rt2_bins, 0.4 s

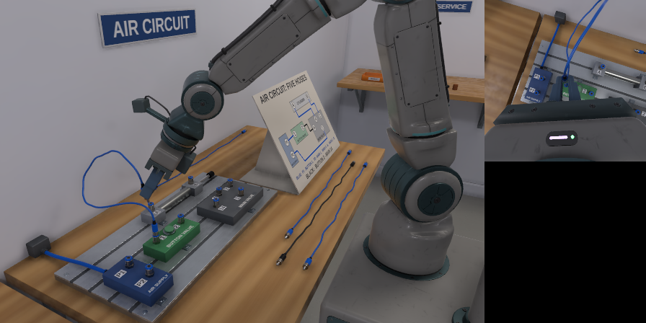R 521 238 167, 48 20 -85, 40 -92 1, 10. Base. Camera 49 715 516, 44 -80 -41, -88 -48 0

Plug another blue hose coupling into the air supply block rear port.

0 121 159 113 137 108 107 254 128 128 128
